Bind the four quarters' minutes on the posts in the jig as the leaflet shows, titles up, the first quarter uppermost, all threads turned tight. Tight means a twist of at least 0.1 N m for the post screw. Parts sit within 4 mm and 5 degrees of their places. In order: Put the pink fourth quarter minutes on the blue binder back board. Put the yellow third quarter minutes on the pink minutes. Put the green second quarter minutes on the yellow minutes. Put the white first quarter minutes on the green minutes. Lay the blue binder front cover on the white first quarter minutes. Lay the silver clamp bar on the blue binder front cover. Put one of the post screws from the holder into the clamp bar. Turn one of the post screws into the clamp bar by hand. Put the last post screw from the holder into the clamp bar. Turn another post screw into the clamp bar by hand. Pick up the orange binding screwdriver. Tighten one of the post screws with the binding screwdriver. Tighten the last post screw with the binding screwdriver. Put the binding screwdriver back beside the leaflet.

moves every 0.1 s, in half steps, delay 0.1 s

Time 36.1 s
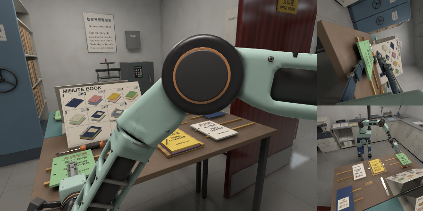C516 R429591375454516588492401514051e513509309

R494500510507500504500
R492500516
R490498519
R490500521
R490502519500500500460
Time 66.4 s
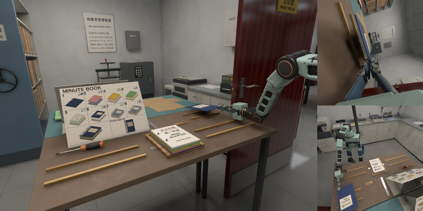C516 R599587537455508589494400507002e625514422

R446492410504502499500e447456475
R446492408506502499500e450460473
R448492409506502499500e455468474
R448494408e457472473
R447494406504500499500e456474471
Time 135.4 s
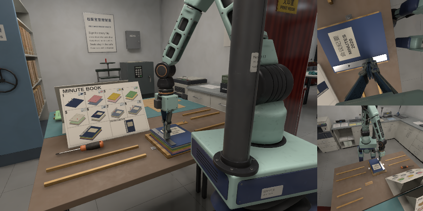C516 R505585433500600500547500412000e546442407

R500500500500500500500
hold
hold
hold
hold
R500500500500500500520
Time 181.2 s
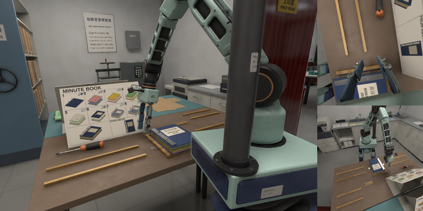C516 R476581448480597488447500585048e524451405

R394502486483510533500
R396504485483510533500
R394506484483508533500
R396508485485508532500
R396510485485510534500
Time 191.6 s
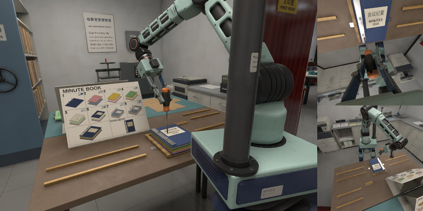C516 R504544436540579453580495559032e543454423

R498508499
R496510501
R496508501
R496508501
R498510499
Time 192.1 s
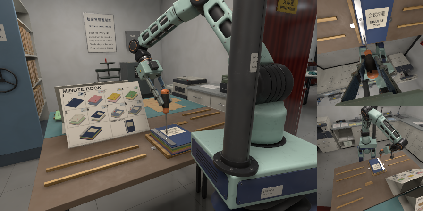C516 R503546436540579453580495559032e542455424

R498510499
R498508499
R500508498
R501510498
R501510498
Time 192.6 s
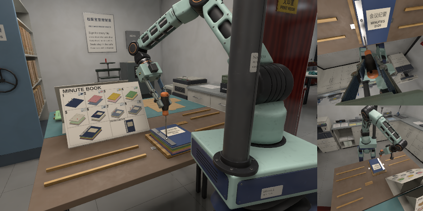C516 R503549436540579453580495559032e541456425

R501508498
R503508497
R500500500
hold
hold
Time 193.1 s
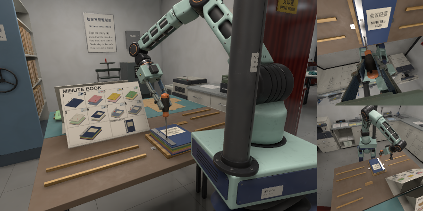C516 R503550435540578452580495559032e541456426

hold
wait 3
R502500500502508500500
R504502501502524500500
R505504503500534500500
R505504503500538500500
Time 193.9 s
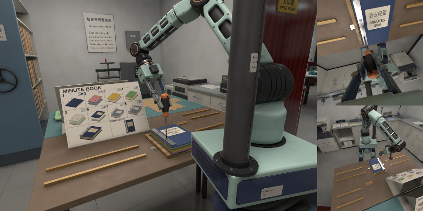C516 R503550435534579449587495549032e544456426

R503504503500536498500
R502504501501536498500
R504504501501536498500
R506504501502538500500
R506504499502538500500
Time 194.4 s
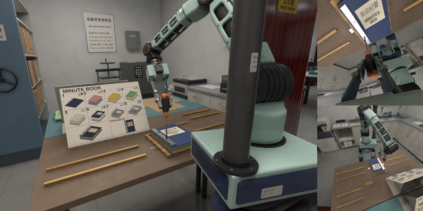C516 R504550436516579440598495521032e549454425

R504504499501538498500
R506504501500536498500
R506504501500536498500
R506506501500536498500
R504504499501536496500
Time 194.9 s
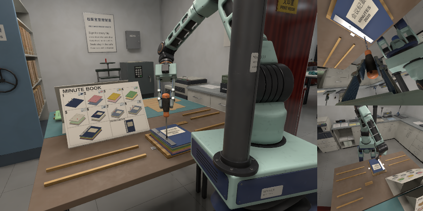C516 R506550436493578438599497485032e557449421

R503504497501536496500
R505506497501536498500
R506506499500536498500
R504504499499536496500
R503504497499536496500
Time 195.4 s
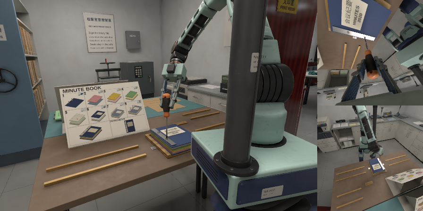C516 R507550436472578445588497452032e563444414

R503506497499536496500
R503504497499536496500
R503504497499536496500
R505506495500536498500
R505506495500536498500
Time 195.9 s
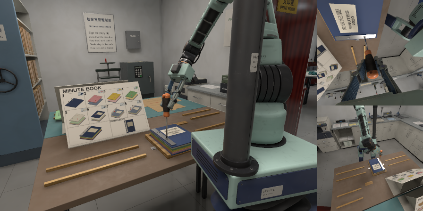C516 R507550435454578459563497423032e566438402

R503504493499536496500
R503504495497536497500
R501506496497536497500
R501506496497536497500
R501504494497536497500
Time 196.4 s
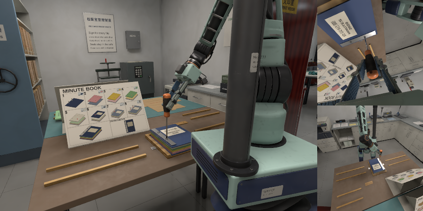C516 R508550434443578475537497407032e566434391

R502506491500536498500
R503506493498526499500
R499506496497512497500
hold
hold
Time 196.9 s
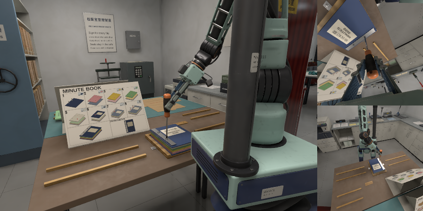C516 R508550433439578491511497401032e565432380

R501504496498498499500
R500504498498492499500
R500502498498484499500
R500498498498484499500
R501492498498488500500
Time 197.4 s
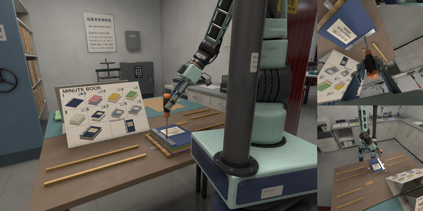C516 R508550434440579488516497401032e565432382

R501482496
R501478498
R500484500
hold
hold
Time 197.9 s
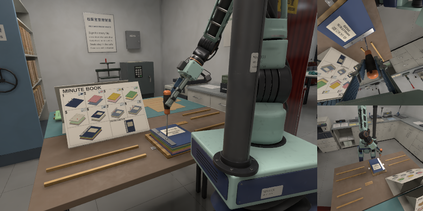C516 R509546433441579484521496402032e565432381

hold
R496498501500472500500
R494496501500444500500
R495498503500434500500
R496498501500436502500
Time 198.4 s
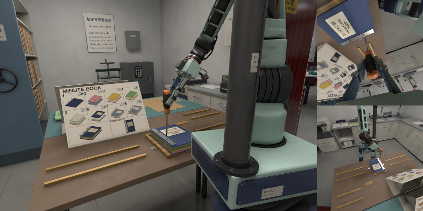C516 R508546433445579472541496409032e566434389

R496498499500436502500
R495498503500436500500
R493498504500434500500
R496500501500436502500
R496500501500436502500
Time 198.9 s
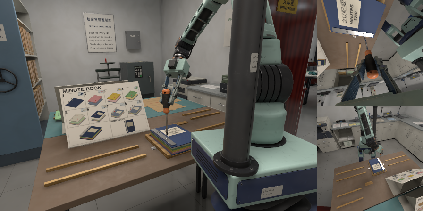C516 R507545434472579445587496450032e563441410

R495500503500436500500
R495500503500434500500
R496502501500436502500
R498502500500436502500
R495502503500436500500
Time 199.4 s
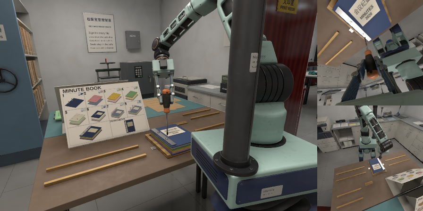C516 R506545435509579439599497510032e554450422

R495502505500434500500
R495502503500440500500
R497500503500464500500
hold
R502500500
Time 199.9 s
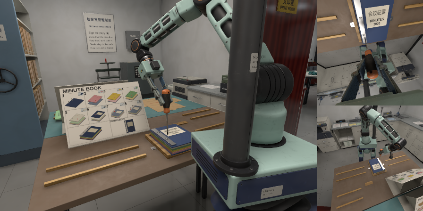C516 R504546436539578452580497559032e544455426

hold
R500500500500500500500
R496504501
R494508501
R494510501
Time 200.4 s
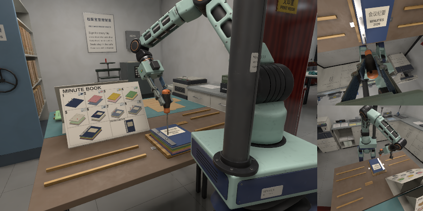C516 R504546436539579452580497560032e544456426

R496510501500500502500
R500510498
R501508498
R501508498
R501510496
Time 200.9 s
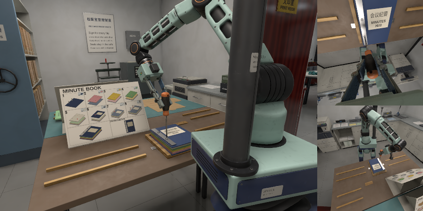C516 R504549436538579452580498560032e544456427

R501510496
R500500500
hold
hold
hold
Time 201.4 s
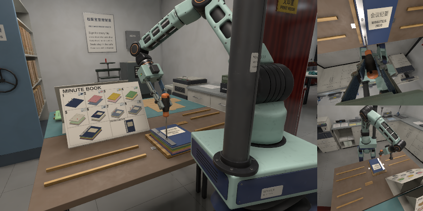C516 R504550435538579452580498560032e544457427

hold
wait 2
R502500501500512500500
R503502503500526500500
R503504503500534500500
R504504499502536500500
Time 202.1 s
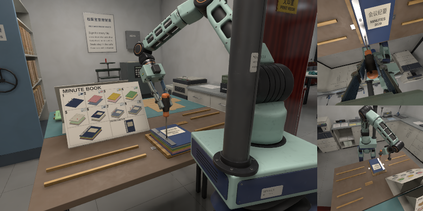C516 R504550435531579447587498549032e546456427

R502504501501538498500
R502504501501538498500
R504504499502536500500
R504502499502536500500
R502504501500536498500
